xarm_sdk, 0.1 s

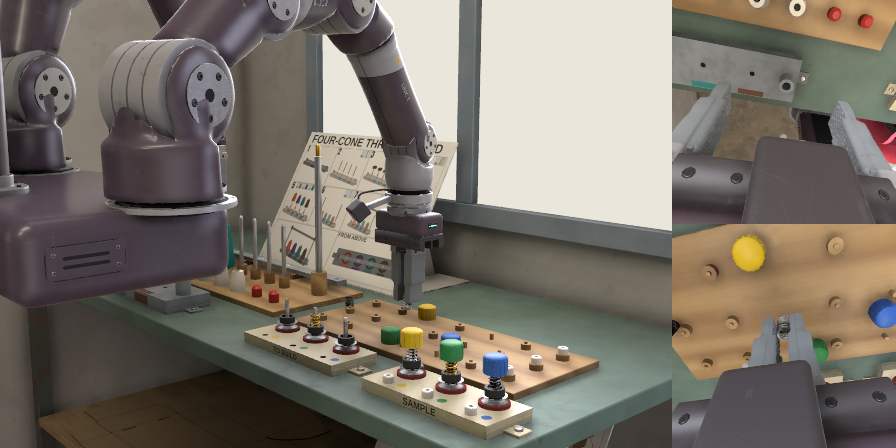R 523 -61 66, 0 0 -100, 0 -100 0, 13. L 396 311 190, 0 0 -100, 0 -100 0, 94. Base. Camera -360 -944 385, 63 75 -17, 76 -65 -1
right.set_servo_cartesian([523.2, -60.6, 65.8, -179.8, 0.1, 0.1])
right.set_gripper_position(115)
left.set_servo_cartesian([396.1, 310.6, 189.7, 180.0, 0.2, 0.0])
left.set_gripper_position(850)
base.move(0.0, 0.0, 0.0)

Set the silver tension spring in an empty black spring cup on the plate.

right.set_servo_cartesian([484.2, -34.3, 80.0, -179.8, 0.3, 0.1])
right.set_gripper_position(73)
left.set_servo_cartesian([395.6, 310.9, 189.8, 180.0, 0.2, 0.0])
base.move(0.1, 0.0, 0.0)
